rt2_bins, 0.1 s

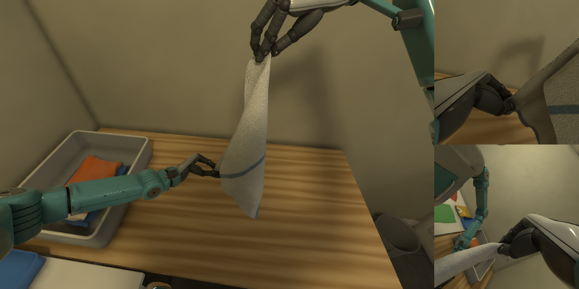R 459 -36 640, 11 48 -87, -39 83 41, 0, tips 16 39 125, 22 51 126, 5 49 125. L 496 51 235, 3 -93 -37, -100 -2 -2, 0, tips 15 -37 125, 22 -51 126, 5 -48 125. Base. Head 6 46. Camera 103 8 769, 69 7 -72, 10 -99 0

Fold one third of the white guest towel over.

0 128 129 127 129 129 128 255 128 128 128 128 128 128 128 128 128 130 136 129 131 126 128 255 128 128 128 128 128 128 128 128 128 128 128 128 128 128
